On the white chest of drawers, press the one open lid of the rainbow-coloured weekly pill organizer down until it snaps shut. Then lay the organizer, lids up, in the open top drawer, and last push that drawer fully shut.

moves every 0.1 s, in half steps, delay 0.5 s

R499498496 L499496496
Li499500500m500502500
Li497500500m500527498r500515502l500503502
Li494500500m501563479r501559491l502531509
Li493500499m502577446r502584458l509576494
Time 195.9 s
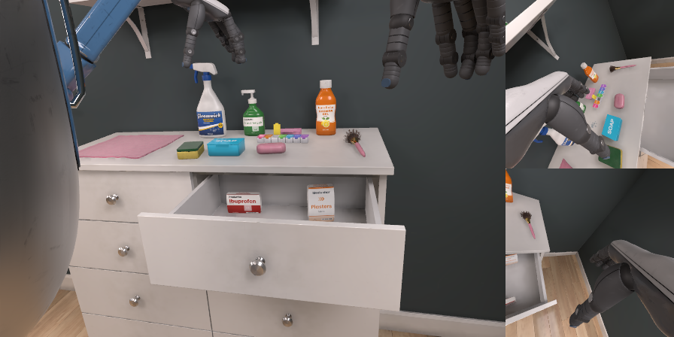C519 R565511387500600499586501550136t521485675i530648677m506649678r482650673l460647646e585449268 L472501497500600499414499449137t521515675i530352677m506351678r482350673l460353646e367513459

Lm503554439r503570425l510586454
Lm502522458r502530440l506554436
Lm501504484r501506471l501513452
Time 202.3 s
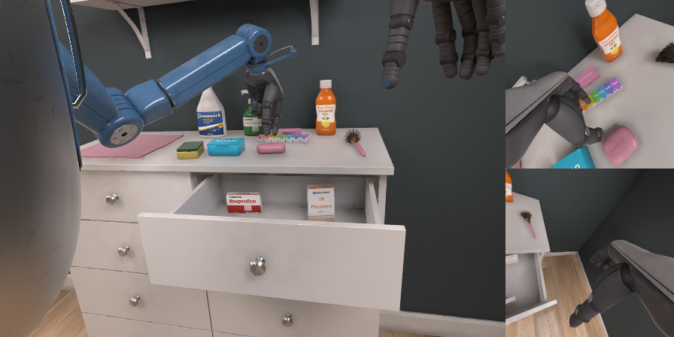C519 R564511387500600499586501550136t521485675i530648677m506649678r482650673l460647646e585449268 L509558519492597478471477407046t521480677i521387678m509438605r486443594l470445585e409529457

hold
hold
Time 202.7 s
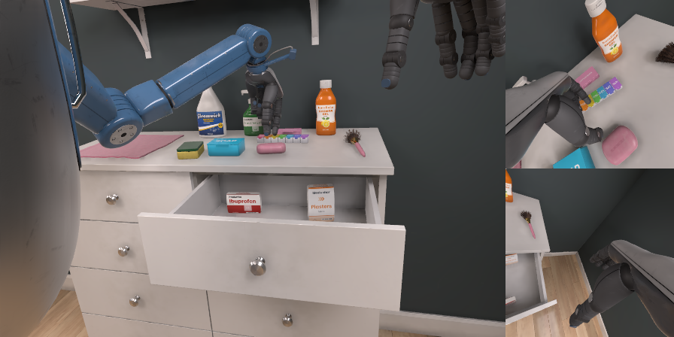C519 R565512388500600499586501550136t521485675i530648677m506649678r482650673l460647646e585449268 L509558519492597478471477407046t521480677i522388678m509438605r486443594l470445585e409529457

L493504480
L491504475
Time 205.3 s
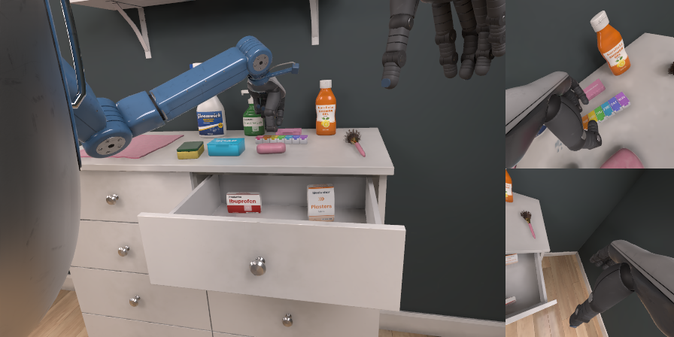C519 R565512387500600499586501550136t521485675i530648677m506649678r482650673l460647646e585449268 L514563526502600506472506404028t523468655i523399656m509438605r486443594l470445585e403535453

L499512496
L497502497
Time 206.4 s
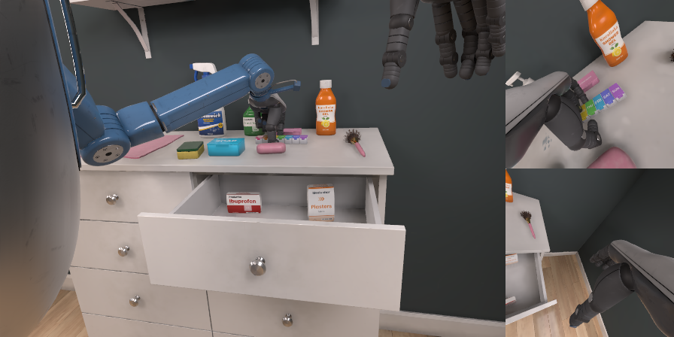C519 R564512387500600499586501550136t521485675i530648677m506649678r482650673l460647646e585449268 L514572526502600505473505404025t523465654i523401656m509438605r486443594l470445585e403538450

Lt500497499i501505498m500501495r500500496l501499496
Lr500500496
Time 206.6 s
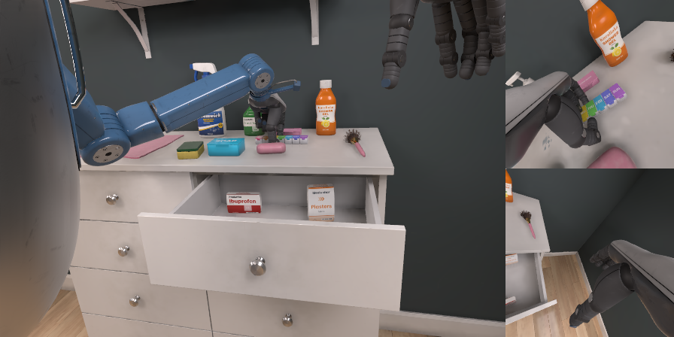C519 R564511387500600499586501550136t521485675i530648677m506649678r482650673l460647646e585449268 L514572526502600505473505404018t524462655i524407657m509438605r486443594l470445585e403538450

Lt500495499i500505499m500500495r500500496l501499496
Lm500500495r500500496
Lt501495499r500500496l501499497
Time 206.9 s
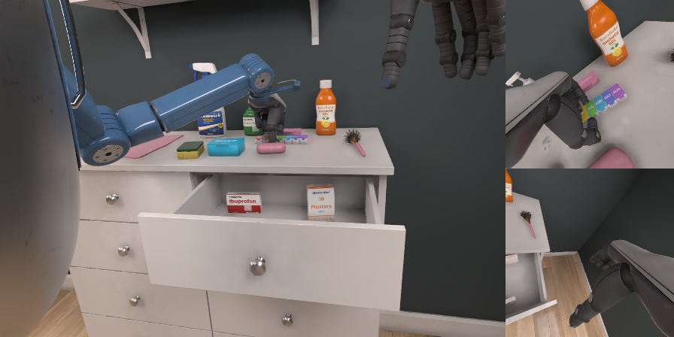C519 R564512387500600499586501550136t521485675i530648677m506649678r482650673l460647646e585449268 L514572526502600505473505404018t524462654i524407656m509438604r486443593l470444584e403538450

Lm500500496r500499496l500499497
L499490499m500500496r499499496l500499497
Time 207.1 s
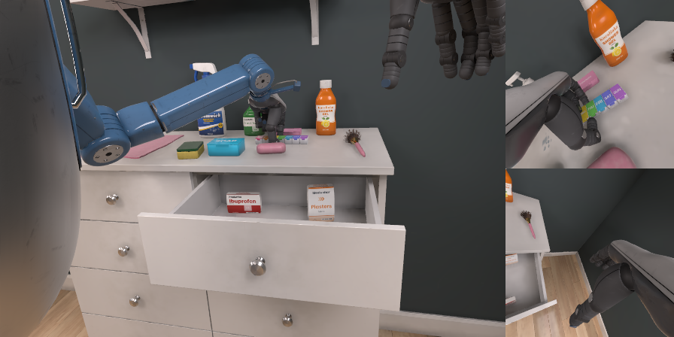C519 R564512387500600499586501550136t521485675i530648677m506649678r482650673l460647646e585449268 L514572526502600505473505404017t524462654i525409656m509439601r486443590l470444581e403538450

L499474499
L499448496t500495499i501505498m500499497r499499496l500499497e508482515
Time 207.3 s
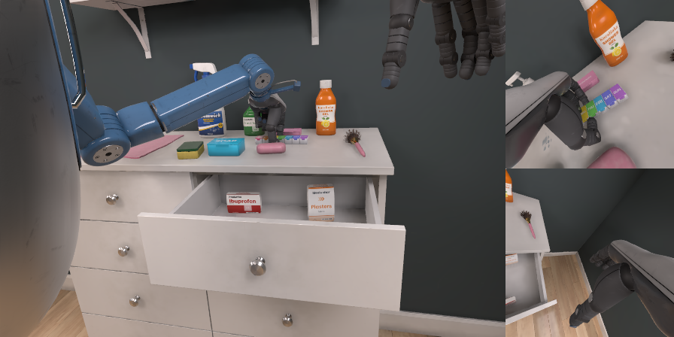C519 R564511387500600499586501550136t521485675i530648677m506649678r482650673l460647646e585449268 L514572526502600505473505404017t524462654i524409656m509439599r486443588l470443579e403538450

L499426493e510474520
L494420476m500498498r500498498l500499498
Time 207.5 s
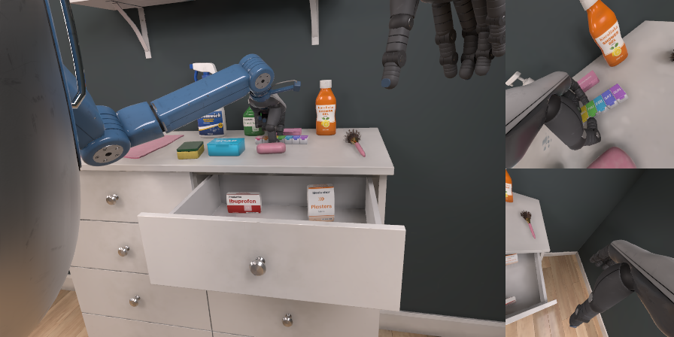C519 R564511387500600499586501550136t521485675i530648677m506649678r482650673l460647646e585449268 L514572526502600505473505404017t524462654i524409656m509439596r486443586l470443578e403538450

L486428445
L479452417m500498498r500498499
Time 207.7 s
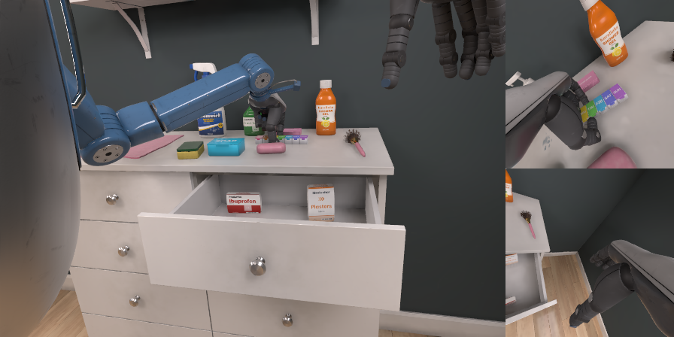C519 R564512388500600499586501550136t521485675i530648677m506649678r482650673l460647646e585449268 L514571526501600505473505404017t524462654i524409656m509439593r486442583l470442575e403538450

L474480399
L473498395
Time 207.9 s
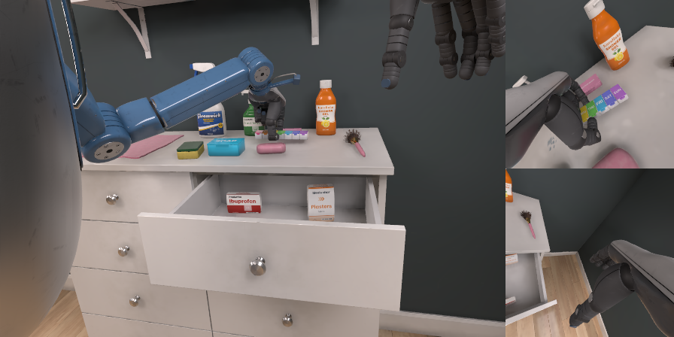C519 R565512388500600499586501550136t521485675i530648677m506649678r482650673l460647646e585449268 L514566526502600506473506404017t524461654i524409656m509438592r486442581l469441574e403537452

L473506392
L473506390497500503500
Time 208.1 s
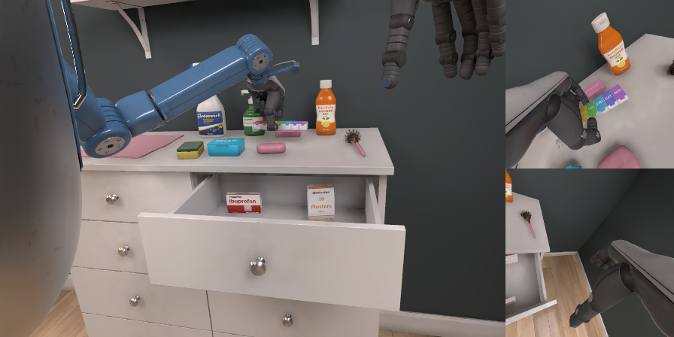C519 R565512387500600499586501550136t521485675i530648677m506649678r482650673l460647646e585449268 L513556521502600506474506404018t524461654i525409656m509437590r486441580l469441573e401534454

L473506390e483518481
L473504390
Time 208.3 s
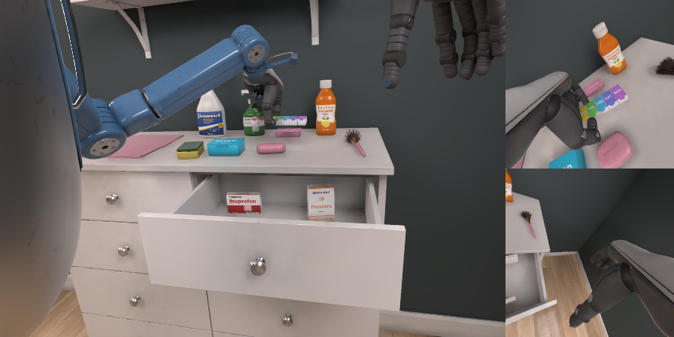C519 R564511387500600499586501550136t521485675i530648677m506649678r482650673l460647646e585449268 L510553511503600507474507404018t524461654i525409656m509436589r486440580l469440573e397536452

L472504391
L473506390
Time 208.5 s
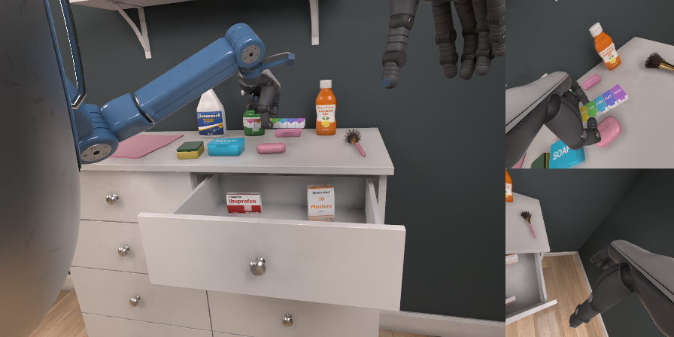C519 R564511387500600499586501550136t521485675i530648677m506649678r482650673l460647646e585449268 L508554503503600507474507404018t524461654i525409656m509436589r486440580l469440573e395537451

L473506390
L473510392497498503500
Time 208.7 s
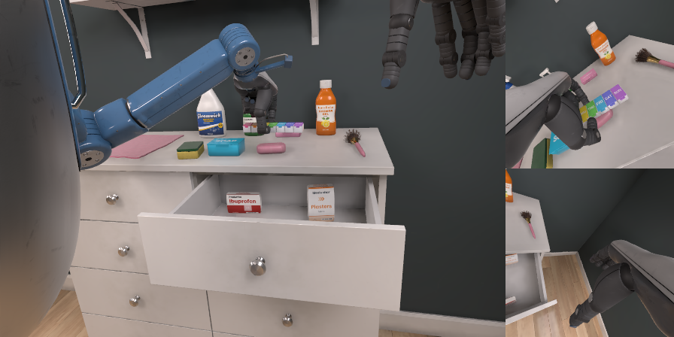C519 R564512388500600499586501550136t521485675i530648677m506649678r482650673l460647646e585449268 L505554491503600507474508404018t524461654i525409656m509436589r486440580l469440573e392540448

L475520394e503526476
L477542405
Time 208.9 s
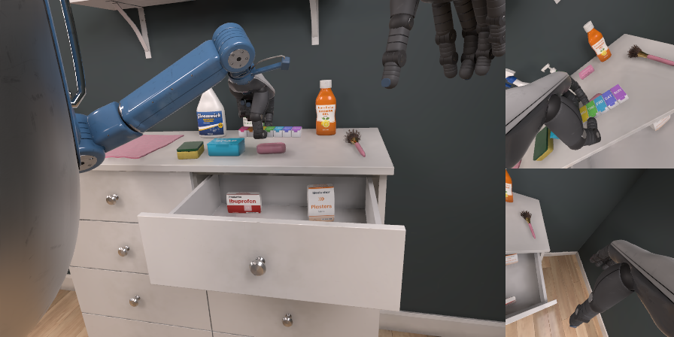C519 R564512387500600499586501550136t521485675i530648677m506649678r482650673l460647646e585449268 L502555477503600507474508404018t524461654i525409656m509436589r486440580l469440573e388543445

L482566423
L486588445
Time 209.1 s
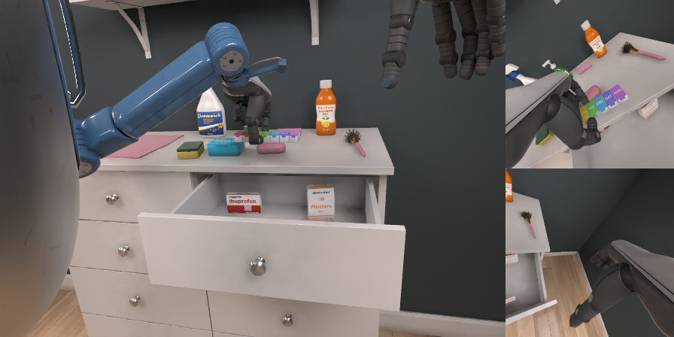C519 R564512387500600499586501550136t521485675i530648677m506649678r482650673l460647646e585449268 L499556466503600507474508404018t524461654i525409656m509436589r486440580l469440573e386545442

L493600468e465520464
L497606484e465514470
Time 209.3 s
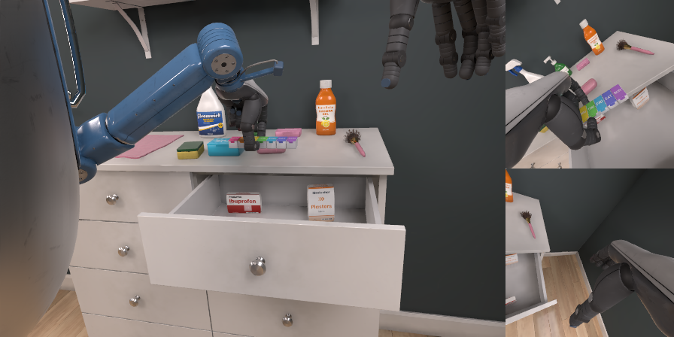C519 R564512387500600499586501550136t521485675i530648677m506649678r482650673l460647646e585449268 L497557458503600507475508404018t524461654i525409656m509436589r486440580l469440573e386547440

L498608491e468512470
L497606494e472514469
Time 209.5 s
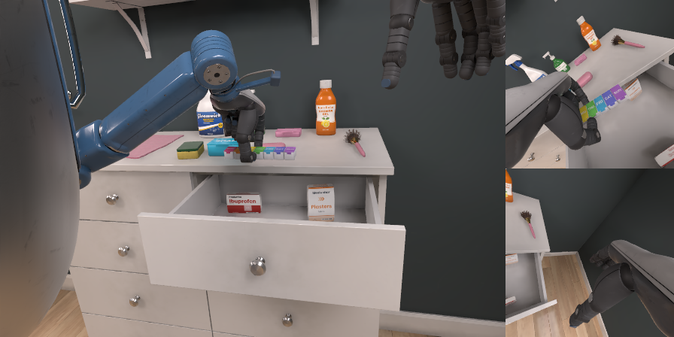C519 R564511387500600499586501550136t521485675i530648677m506649678r482650673l460647646e585449269 L494564447503600507475507404018t524461654i525409656m509436589r486440580l469440573e383551435

L497602497e476514470
L499594496e483514472
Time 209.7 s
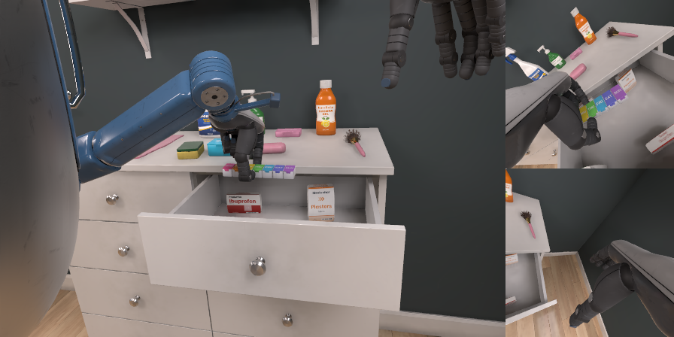C519 R564511387500600499586501550136t521485675i530648677m506649678r482650673l460647646e585449269 L493575443502600506475506403018t524461654i525409656m509436589r486440580l469440573e379554431

L499580496e490512477
L499562499501500499500e495508483
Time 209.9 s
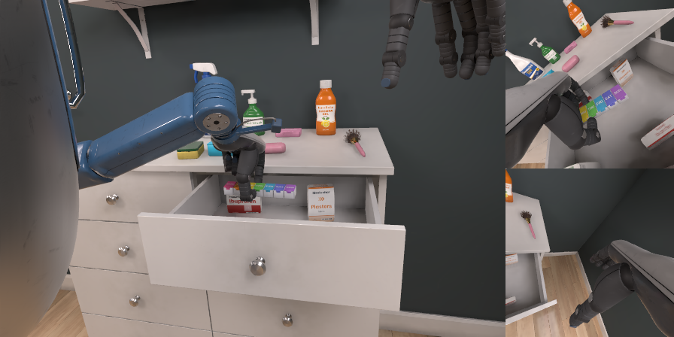C519 R564512388500600499586501550136t521485675i530648677m506649678r482650673l460647646e585449269 L493587442501600506475506403018t524461654i525409656m509436589r486440580l469440573e375555428

L497544500
L500528500
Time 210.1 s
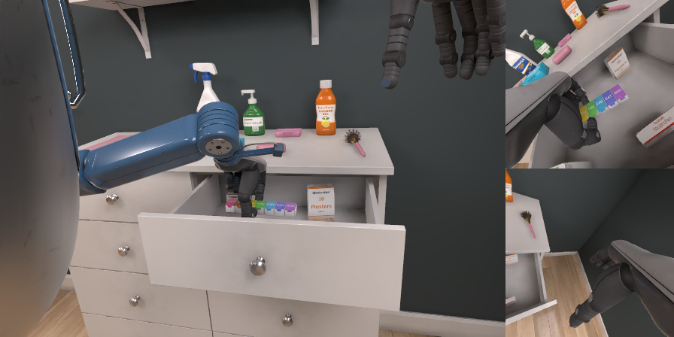C519 R564512387500600499586501550136t521485675i530648677m506649678r482650673l460647646e585449269 L493598442501600505474505403018t524461654i525409656m509436589r486440580l469440573e372556425

L500518497
L500512497t502495499
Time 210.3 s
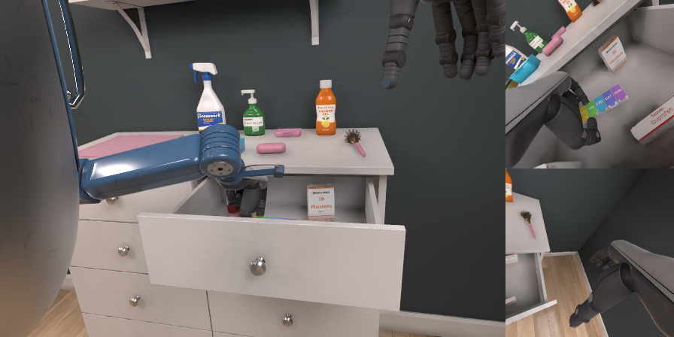C519 R564511387500600499586501550136t521485675i530648677m506649678r482650673l460647646e585449269 L493607442501600505474505403018t524461654i525409656m509436589r486440580l469440573e371558423

L499508499
hold
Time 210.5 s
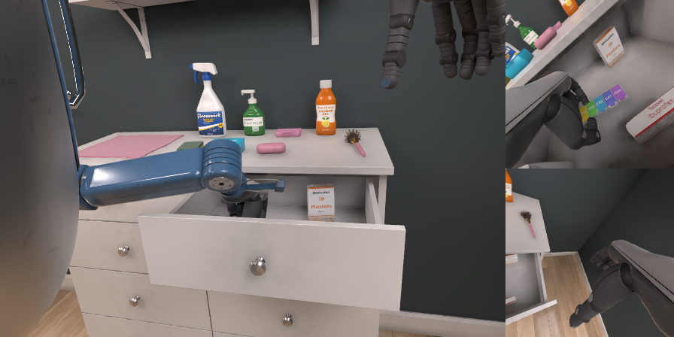C519 R565511387500600499586501550136t521485675i530648677m506649678r482650673l460647646e585449269 L492612442501600505474505404018t524461654i525409656m509436589r486440580l469440573e370558421

hold
hold
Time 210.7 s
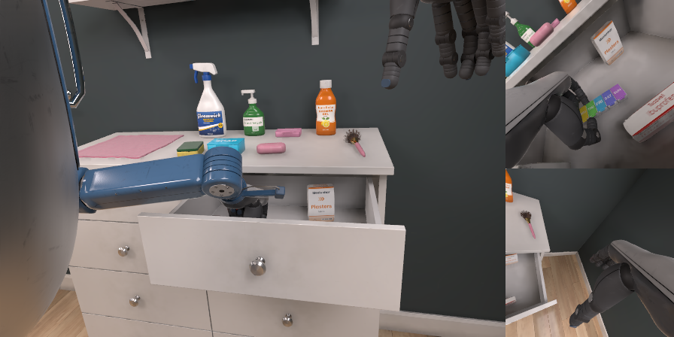C519 R564512387500600499586501550136t521485675i530648677m506649678r482650673l460647646e585449269 L493614442501600505474506404018t524461654i525409656m509436589r486440580l469440573e370558420

L499498499500500500500
hold
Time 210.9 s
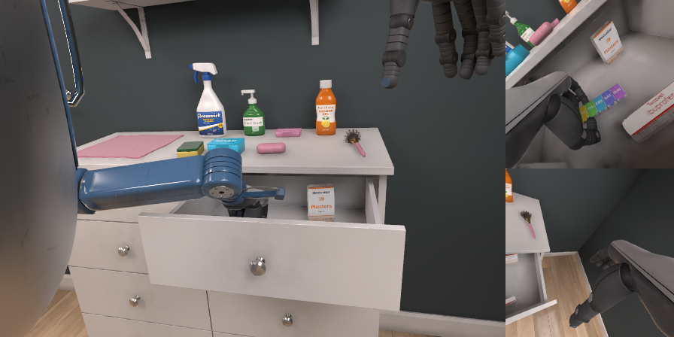C519 R564511387500600499586500550136t521485675i530648677m506649678r482650673l460647646e585449269 L493614442502600505474506404018t524461653i525409656m509436589r486440580l469440573e370558420

hold
hold
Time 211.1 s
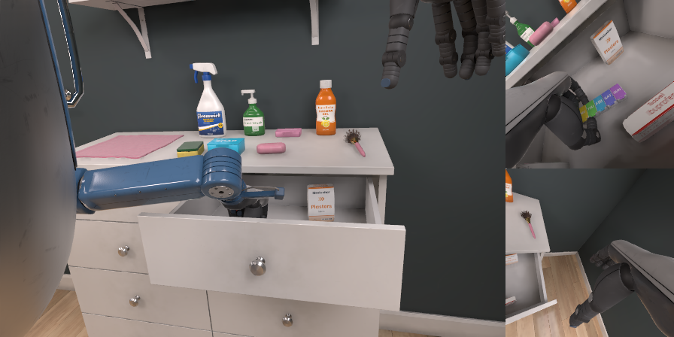C519 R564511387500600499586501550136t521485675i530648677m506649678r482650673l460647646e585449269 L493614442502600505474505404018t524461653i525409656m509436589r486440580l469440573e370558420

L500496497500500500500
hold
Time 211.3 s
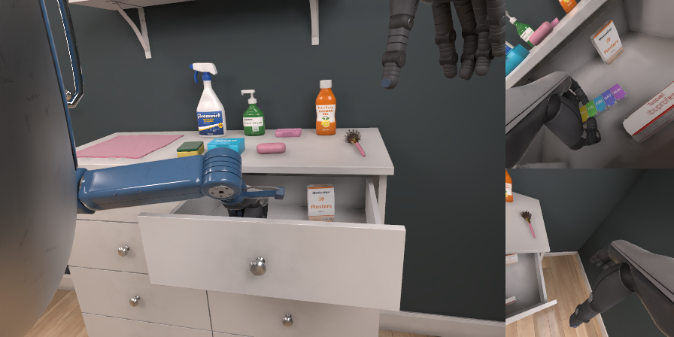C519 R564512387500600499586501550136t521485675i530648677m506649678r482650673l460647646e585449269 L493614442502600505474505404018t524461654i525409656m509436589r486440580l469440573e370558421

hold
L499498499
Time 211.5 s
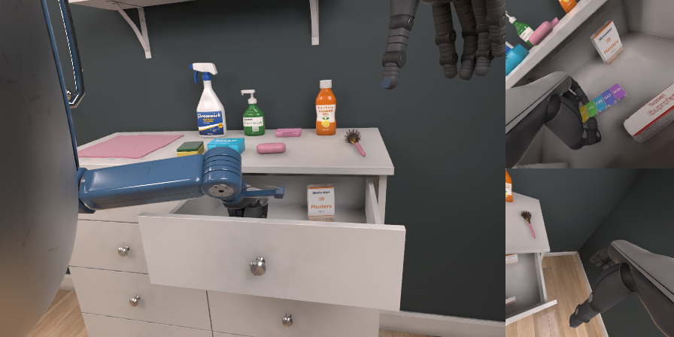C519 R565512388500600499586501550136t521485675i530648677m506649678r482650673l460647646e585449269 L493614442502600505474505404018t525461654i525409656m509436589r486440580l469440573e370558421

Lt500496499i500503499
Lt500499500i500501500
Lt500501500i500499500
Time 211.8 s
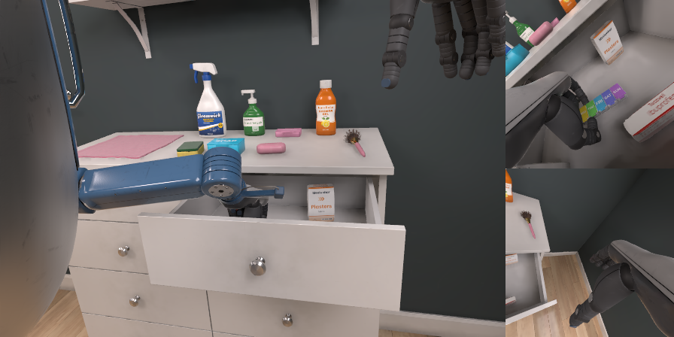C519 R564511387500600499586501550136t521485675i530648677m506649678r482650673l460647646e585449269 L493614442502600504474505404018t525461654i525409656m509436589r486440580l469440573e370558421

hold
Lt500501500
Lt500502500i500499500
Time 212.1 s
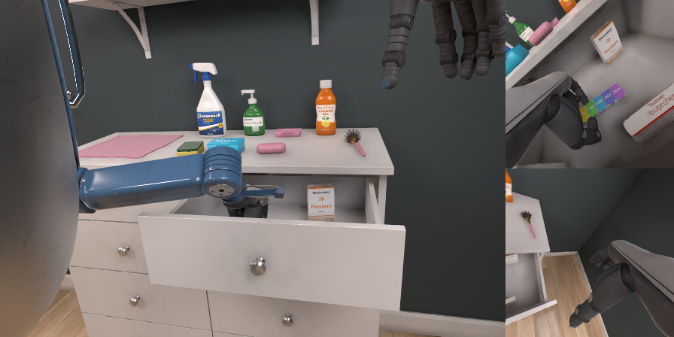C519 R565512387500600499586501550136t521485675i530648677m506649678r482650673l460647646e585449269 L493614442502600504474505404018t525461654i525409656m509436589r486440580l469440573e370558421

Lt500504500i500497499
Lt498508501i499491499m500502505r500502503l500501502
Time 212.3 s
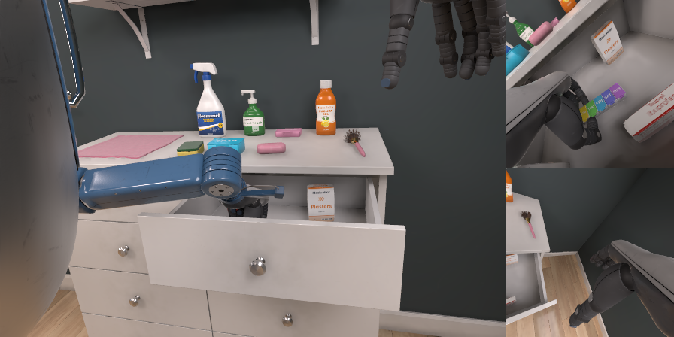C519 R564511387500600499586501550136t521485675i530648677m506649678r482650673l460647646e585449269 L493614442502600504474505404018t525461655i524408656m509436589r486440580l469440573e370558421

Lt498508501i499493500m500501508r500501505l500503507
Lt497506501m500501508r500501505l500502504
Lt498504501m500500509r500502509l501502507
L497496494503500500500m500501508r500502507l501501506
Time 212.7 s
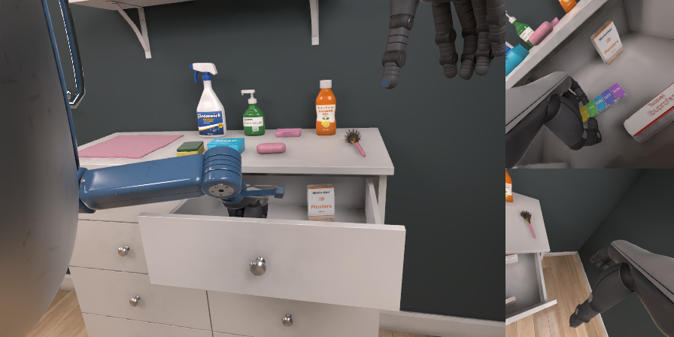C519 R564512388500600499586501550136t521485675i530648677m506649678r482650673l460647646e585449269 L493614442502600504474505404021t525463654i524407656m509436589r486440580l469440573e370558421

L498488491t499501501m500501506r500501507
L499466493t500500501m500500503
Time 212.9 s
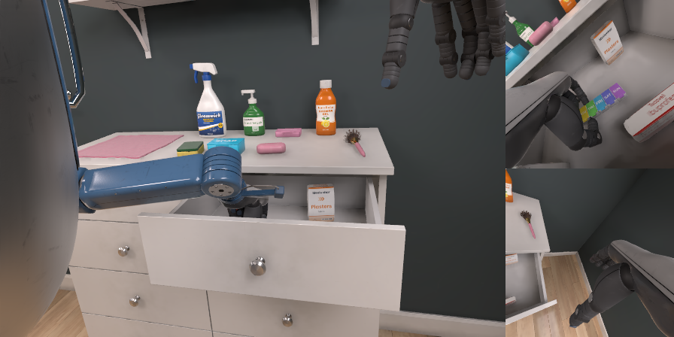C519 R564512388500600499586501550136t521485675i530648677m506649678r482650673l460647646e585449269 L493614442502600504474505404025t525466654i524403656m509436590r486440580l469441573e370558421

L500440497t501497499l501500501
L500416500t501496499m500500501e517490522
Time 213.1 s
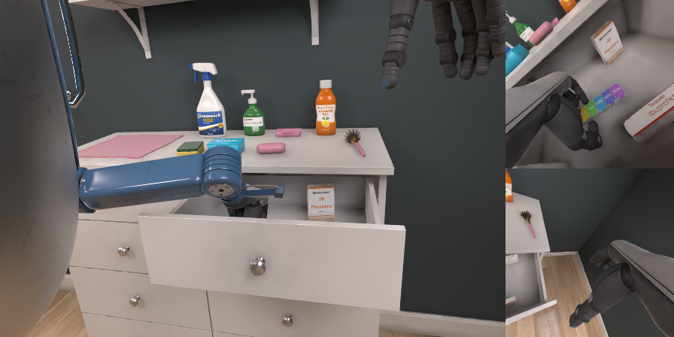C519 R564511387500600499586501550136t521485675i530648677m506649678r482650673l460647646e585449269 L493614442502600504474505404031t523470655i523399656m509437596r486441585l469443578e370558421

L500402500t501497499e523488528
L500394500e530490530
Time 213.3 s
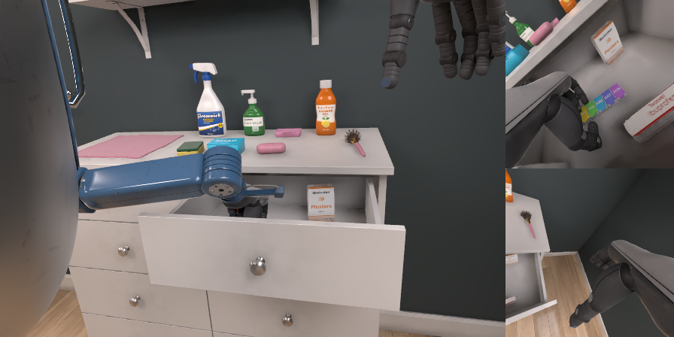C519 R564512387500600499586501550136t521485675i530648677m506649678r482650673l460647646e585449269 L493614442502600505474505404032t522471655i523399656m509438602r486443590l469444582e370558421

L500392497e535492530
L500392492e545494529
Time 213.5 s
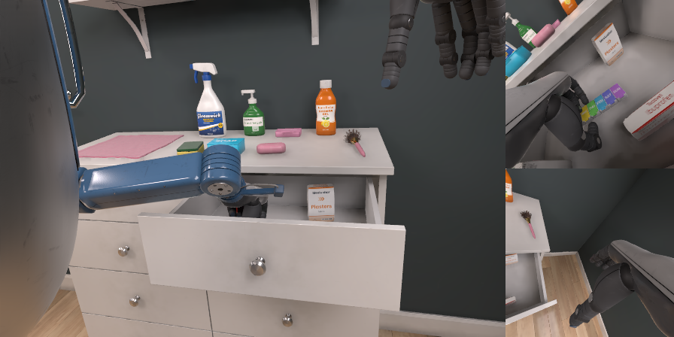C519 R564512388500600499586501550136t521485675i530648677m506649678r482650673l460647646e585449269 L492611441502600505474506404032t522472656i523399656m509438604r486443593l469444584e370558421

L503402479e554500521
L510430454e562514506
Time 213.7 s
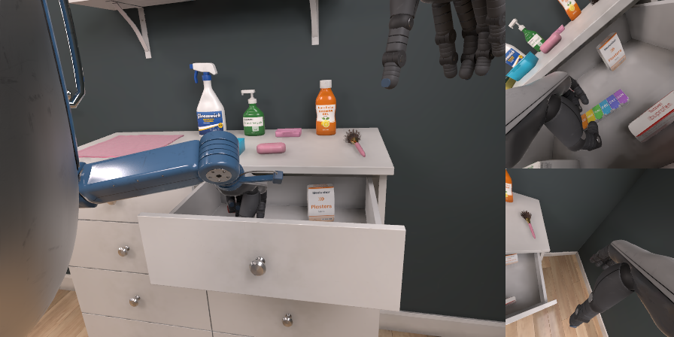C519 R564511387500600499586501550136t521485675i530648677m506649678r482650673l460647646e585449269 L492603441502600506474506404030t523469655i523399656m509438605r486443593l470444584e371557422

L515462433e565532479
L516484440e558562429
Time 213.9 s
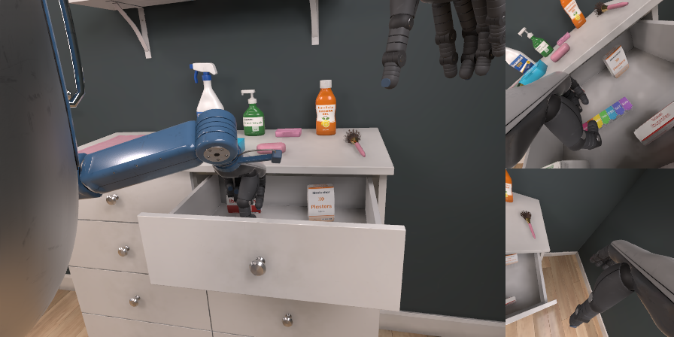C519 R564512387500600499586501550136t521485675i530648677m506649678r482650673l460647646e585449269 L493590442502600506474506404028t523468655i523399656m509438605r486443594l470444584e374555427

L509494459e546578389
L502500472e534570389
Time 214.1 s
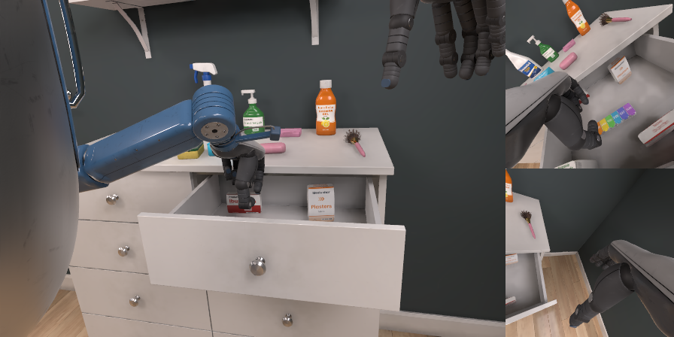C519 R564512388500600499586501550136t521485675i530648677m506649678r482650673l460647646e585449269 L493579441502600506474506404028t523468655i523399656m509438605r486443594l470444584e378555429

L500500476e527548414
L501500486e520524453
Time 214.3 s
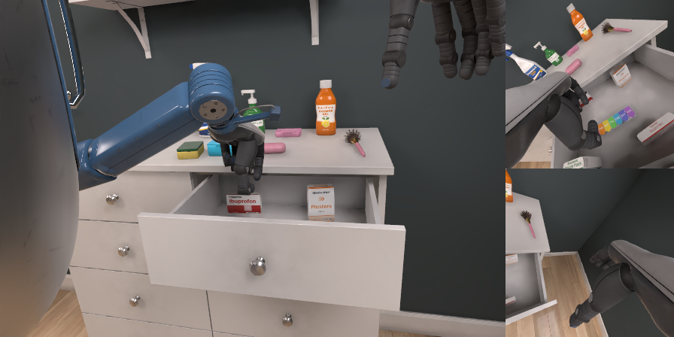C519 R564512388500600499586501550136t521485675i530648677m506649678r482650673l460647646e585449269 L494572435503600506474506404028t523468655i523399656m509438605r486443594l470444584e384558428

hold
hold
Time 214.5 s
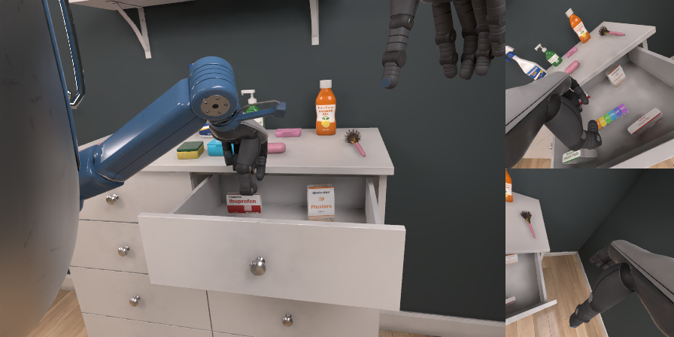C519 R565511387500600499586501550136t521485675i530648677m506649678r482650673l460647646e585449269 L496571430502600506474506404028t523468655i523399656m509438605r486443594l470444584e389566416

hold
L500498473500498500500e521522449
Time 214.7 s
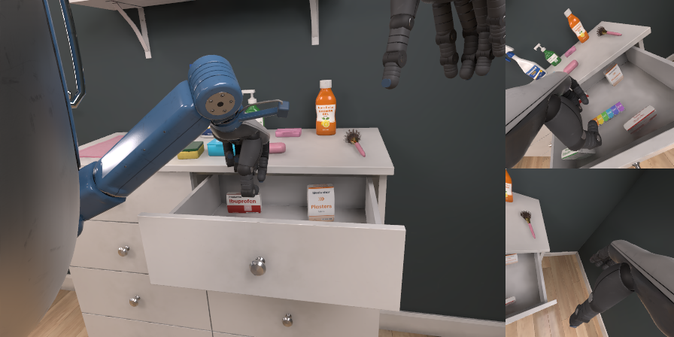C519 R565512387500600499586501550136t521485675i530648677m506649678r482650673l460647646e585449269 L496571427502600505474505404028t523468655i523399656m509438605r486443594l470444584e391571407

L502498445e535540399
L506498417e541546366
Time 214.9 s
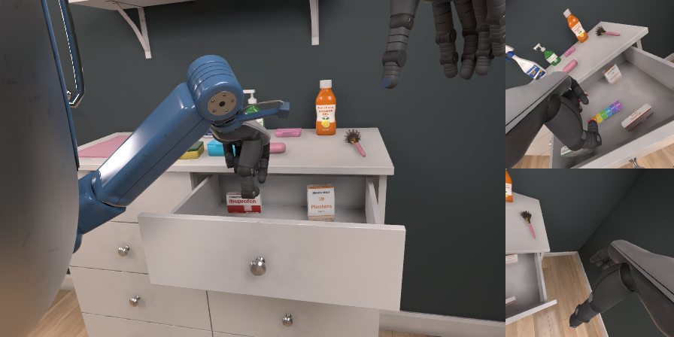C519 R564511387500600499586501550136t521485675i530648677m506649678r482650673l460647646e585449269 L496571426502600505474506404028t523468655i523399656m509438605r486443594l470444584e391572405

L507500400e540538362
L507500389e534526364
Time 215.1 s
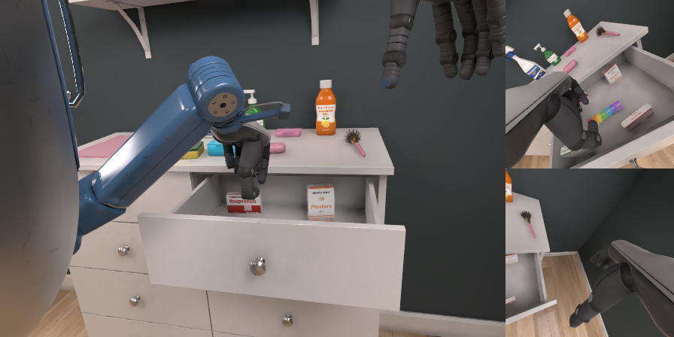C519 R565512387500600499586501550136t521485675i530648677m506649678r482650673l460647646e585449269 L496572426502600505474506404028t523468655i523399656m509438605r486443594l470444584e391572405

L506502387e527516374
L508502386e522508384
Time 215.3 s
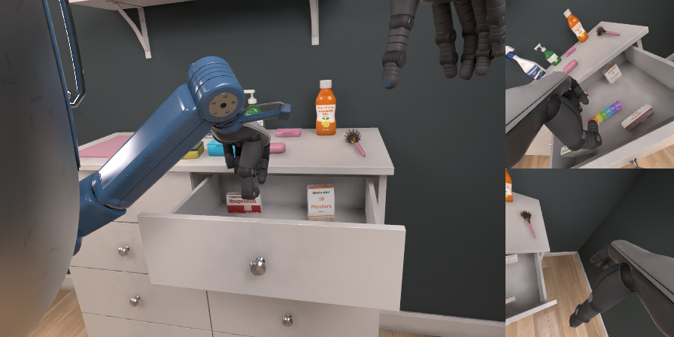C519 R564512388500600499586501550136t521485675i530648677m506649678r482650673l460647646e585449269 L496572425502600505474505404028t523468655i523399656m509438605r486443594l470444584e393574401

L508504386499500501500e516502395
L507516389e500494395
